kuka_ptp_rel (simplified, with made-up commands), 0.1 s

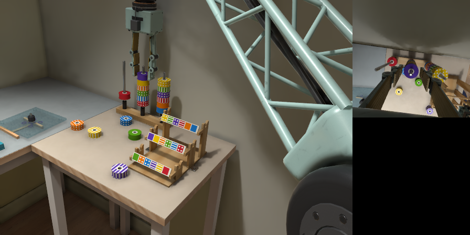R joints 39 59 54 0 66 51, 838 -644 217, 0 -1 -100, -100 -1 0, 64. Torso joints 182. Base. Camera 100 252 596, 48 -76 -44, -83 -56 7

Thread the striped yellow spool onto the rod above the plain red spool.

PTP_REL {A1 -0.23, A2 -0.44, A3 0.98, A4 -0.02, A5 -0.56, A6 0.24}
GRIP(64.2)
